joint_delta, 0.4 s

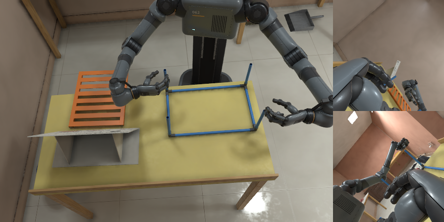R joints 27 41 -5 86 141 -111 20, 432 -185 985, -93 37 0, 37 93 2, 39, tips 17 19 124, 26 74 124, 6 75 125, -13 40 66. L joints 27 50 10 71 134 -97 20, 542 320 1019, -50 -87 1, -87 50 0, 40, tips 17 -19 124, 26 -75 125, 6 -75 125, -13 -40 66. Torso joints 567. Base. Camera 1215 70 2051, -48 -15 -86, -20 98 -6

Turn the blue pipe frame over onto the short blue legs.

R499501501500500500500499t500500500i500500500r500501499 L597478435300459429389501t500500500i500500500r500500500 B500500500
